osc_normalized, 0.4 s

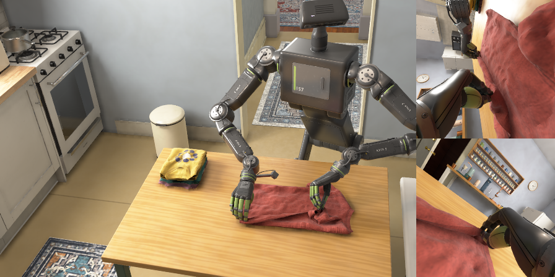R 624 -41 28, 56 15 -81, 78 23 58, 0, tips 18 48 121, 22 59 126, 4 54 124, -12 51 122, -27 54 109. L 468 198 55, 61 22 -76, -40 91 -6, 0, tips 15 -40 125, 25 -48 125, 5 -49 126, -13 -47 122, -27 -49 109. Base. Camera 1804 674 1352, -67 -48 -56, -53 84 -9

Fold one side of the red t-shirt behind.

[0.028, 0.007, -0.003, 0.000, 0.000, 0.000, 1.00, 0.000, 0.000, 0.000, 0.000, 0.000, 0.000, 0.000, 0.000, 0.000, 0.000, 0.000, 0.000, 0.000, 0.000, 0.000, 0.097, 0.017, -0.008, 0.020, -0.044, 0.001, 0.99, 0.000, 0.000, 0.000, 0.000, 0.000, 0.000, 0.000, 0.000, 0.000, 0.000, 0.000, 0.000, 0.000, 0.000, 0.000, 0.000, 0.000, 0.000]
